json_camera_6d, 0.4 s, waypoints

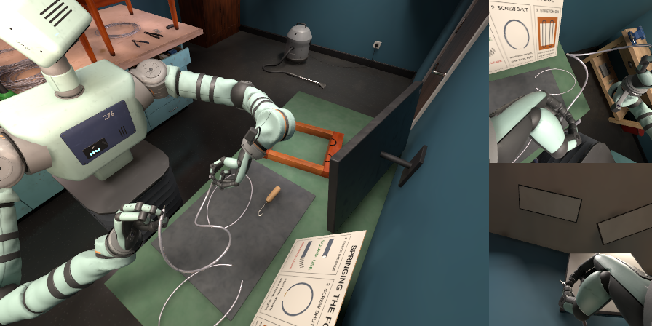R -139 89 395, 96 -17 -24, -29 -61 -73, 0, tips 15 32 91, 16 43 92, 6 38 52. L -86 33 572, -98 13 13, -16 -95 -25, 0, tips 14 -32 91, 16 -42 92, 6 -38 53. Base. Camera 834, 1 -65 -76
{"right": {"position": [-0.139, 0.089, 0.395], "rotation": [0.025, -0.772, 0.635, -0.294, -0.613, -0.734], "gripper": 0.000, "thumb": [0.015, 0.032, 0.091], "index": [0.016, 0.043, 0.092], "middle": [0.006, 0.038, 0.052]}, "left": {"position": [-0.086, 0.033, 0.572], "rotation": [-0.094, 0.266, -0.960, -0.165, -0.955, -0.248], "gripper": 0.000, "thumb": [0.014, -0.032, 0.091], "index": [0.016, -0.042, 0.092], "middle": [0.006, -0.038, 0.053]}, "base": [0.000, 0.000, 0.000]}

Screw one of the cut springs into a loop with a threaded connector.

{"right": {"position": [-0.139, 0.088, 0.395], "rotation": [0.021, -0.771, 0.637, -0.293, -0.614, -0.733], "gripper": 0.000, "thumb": [0.014, 0.042, 0.087], "index": [0.019, 0.030, 0.081], "middle": [0.006, 0.038, 0.053]}, "left": {"position": [-0.085, 0.034, 0.572], "rotation": [-0.092, 0.265, -0.960, -0.168, -0.954, -0.248], "gripper": 0.001, "thumb": [0.017, -0.045, 0.083], "index": [0.019, -0.030, 0.083], "middle": [0.006, -0.038, 0.053]}, "base": [0.000, 0.000, 0.000]}
